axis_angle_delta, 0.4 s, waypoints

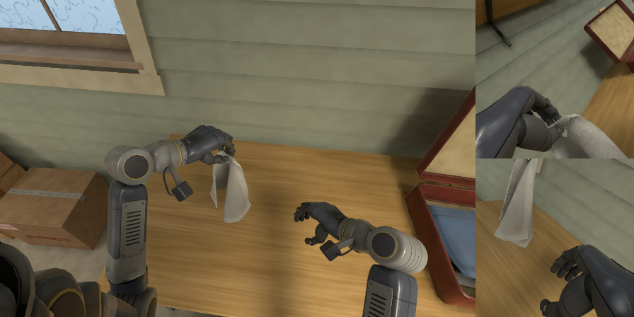R 383 -127 1000, 1 26 -96, 91 39 12, 45, tips 15 17 124, 21 77 125, 4 77 125, -12 78 122, -28 79 109. L 475 99 1152, 39 -33 -86, -66 55 -52, 0, tips 17 -44 122, 20 -60 126, 4 -58 125, -13 -53 122, -27 -54 109. Base. Head 9 49. Camera 109 12 1574, 65 10 -75, 15 -99 0

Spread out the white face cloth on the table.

right position: 2.1 1.6 0.0; rotation: 0.88 0.48 -0.08 11.4; gripper: 4.5; thumb: 0.0 0.0 0.0; index: 0.0 0.0 0.0; middle: 0.0 0.0 0.0; ring: 0.0 -0.1 0.0; little: 0.0 -0.1 0.0
left position: 0.1 -0.1 0.2; rotation: 0.03 0.04 -1.00 13.7; gripper: 0.0; thumb: 0.1 -2.2 -1.1; index: -0.1 1.8 -0.7; middle: 0.0 0.8 -0.3; ring: 0.0 0.0 0.0; little: 0.0 0.0 0.0
base: 0.0 0.0 0.0
head: 0.0 0.2
